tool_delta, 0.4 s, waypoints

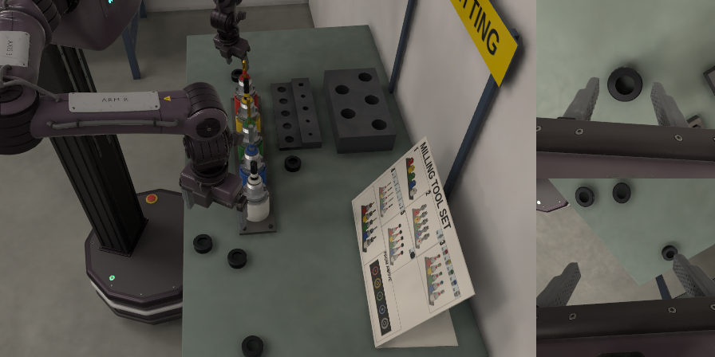R -114 863 613, -1 100 0, 90 1 -44, 110. L -112 1112 1410, 14 97 21, 83 0 -56, 61. Base. Camera 1174, -1 78 63, 100 1 0

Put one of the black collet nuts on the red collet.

R500500500 L500500501499471500505 B500500500
